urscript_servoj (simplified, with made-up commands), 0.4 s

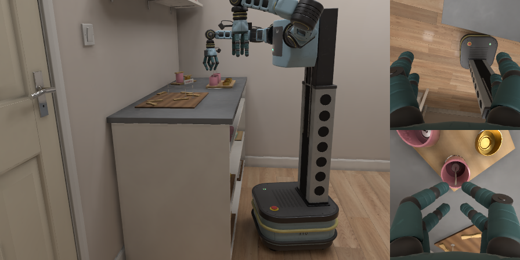R joints 87 85 -84 86 -91 93 51, 426 -532 957, 0 0 -100, -64 77 0, 17, tips 18 -16 131, 19 17 131, -19 16 131, -19 -16 131. L joints 144 75 -117 124 -64 104 -41, 349 290 1095, 0 0 -100, 0 -100 0, 112, tips 19 66 131, 19 -66 131, -19 -66 131, -19 66 131. Torso joints 672. Base. Camera 563 1752 1171, -1 -96 -27, -100 2 -4
right: servoj([1.5261, 1.4882, -1.4685, 1.5027, -1.5817, 1.6255, 0.8908])
right: rq_move(217)
right: set_thumb([0.018, -0.016, 0.131])
right: set_index([0.019, 0.017, 0.131])
right: set_middle([-0.019, 0.016, 0.131])
right: set_ring([-0.019, -0.016, 0.131])
left: servoj([2.5147, 1.3068, -2.0379, 2.1641, -1.1250, 1.8145, -0.7141])
left: rq_move(0)
left: set_thumb([0.019, 0.066, 0.131])
left: set_index([0.019, -0.066, 0.131])
left: set_middle([-0.019, -0.066, 0.131])
left: set_ring([-0.019, 0.066, 0.131])
set_torso([0.672])
set_base([0.000, 0.000, 0.0000])

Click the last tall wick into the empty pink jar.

right: servoj([1.4913, 1.4922, -1.4858, 1.5093, -1.5778, 1.5747, 0.8939])
right: rq_move(219)
right: set_index([0.019, 0.016, 0.130])
set_base([0.000, 0.000, 0.0003])
